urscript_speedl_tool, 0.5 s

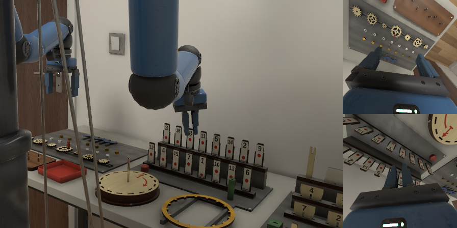R 75 288 1078, 12 98 19, -98 14 -12, 16. L -379 231 1299, 0 100 0, -95 0 31, 94. Base. Camera 455, 1 22 98, 100 -6 0

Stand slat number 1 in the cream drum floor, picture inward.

speedl(in_tool([0.054, -0.051, 0.061, -0.31, 0.17, -1.35]), a=5) # right
rq_move(211) # right
speedl(in_tool([0.000, 0.000, 0.000, 0.00, 0.00, 0.00]), a=5) # left
rq_move(0) # left
set_base([0.000, 0.000, 0.000])
